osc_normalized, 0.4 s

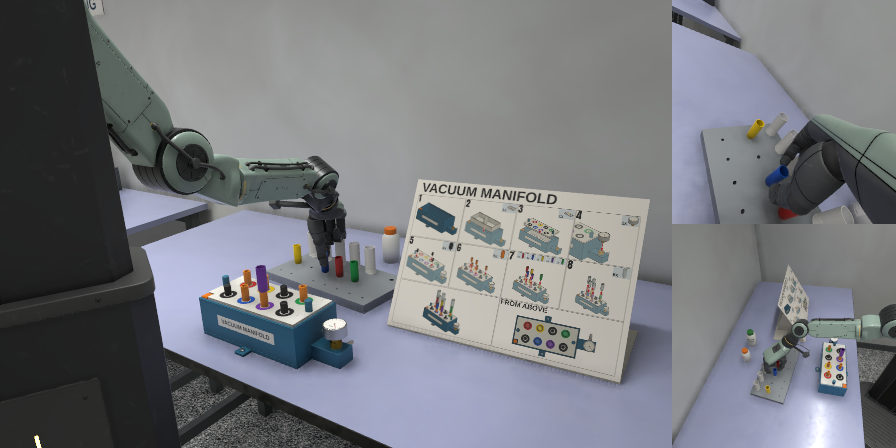R 466 -548 64, 6 -3 -100, 86 -51 7, 17, tips 19 31 148, 20 81 150, 8 52 89, -13 48 80. Base. Camera -722 -107 545, 88 -35 -31, -39 -92 -6

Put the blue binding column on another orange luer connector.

[0.000, -0.001, -0.005, 0.000, 0.000, 0.000, 0.76, -0.001, 0.019, 0.000, 0.000, -0.019, 0.001, 0.000, 0.000, 0.000, 0.000, 0.000, 0.000, 0.000, 0.000, 0.000]
